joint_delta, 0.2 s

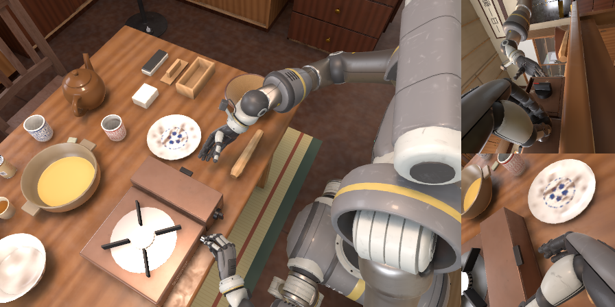R joints 58 30 -63 109 -136 55 -52, 567 71 136, -3 94 -34, 65 -24 -72, 81, tips 13 -10 103, 18 89 104, 3 90 105, -11 90 102, -24 88 86. L joints -10 20 13 97 129 -55 -160, 458 254 28, 90 -21 -38, -4 83 -56, 4, tips 13 -31 104, 18 -46 105, 4 -48 105, -11 -49 102, -23 -44 92. Torso joints 198. Camera 297 447 945, 24 -45 -86, -88 -47 0

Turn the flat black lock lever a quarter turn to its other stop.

R499499499498500499499500 L513466518472527467542496t507458471i498524486m501512494r501507497l500500500
